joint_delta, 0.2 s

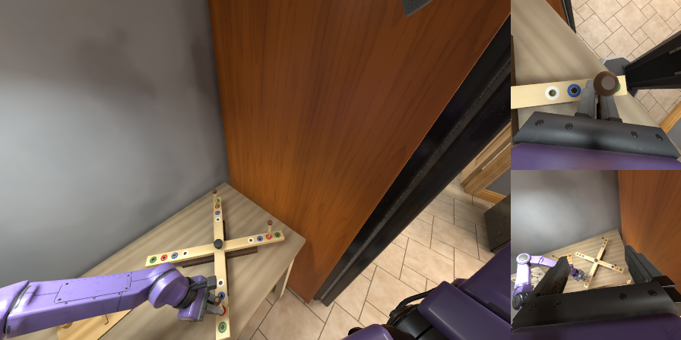R joints -20 123 -84 81 75 130 -22, 343 -275 1607, 67 42 -61, 43 -89 -15, 94. L joints 95 43 53 126 86 39 -53, 301 39 907, -20 -50 -84, -93 37 1, 10. Torso joints 838. Base. Camera 131 -27 1565, 74 -24 -63, -31 -95 0

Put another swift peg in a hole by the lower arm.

L500500500500500500501521 B500500500
